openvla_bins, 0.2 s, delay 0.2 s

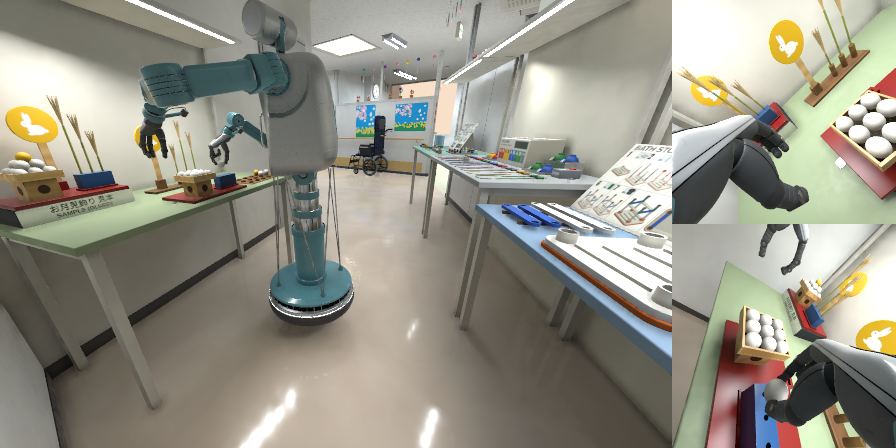R -579 -311 1221, 2 93 37, -86 21 -48, 18, tips 15 25 124, 16 70 125, 6 44 63. L -683 -267 933, 2 93 37, 93 12 -34, 56, tips 15 -11 124, 21 -82 125, 4 -82 125. Base. Camera 1036, -1 -93 -37

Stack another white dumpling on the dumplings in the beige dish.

115 134 94 128 119 126 5 128 128 128 128 128 128 128 128 128 128 128 128 128 128 128 150 128 128 128 128 128 128 128 128 128 128 128 128
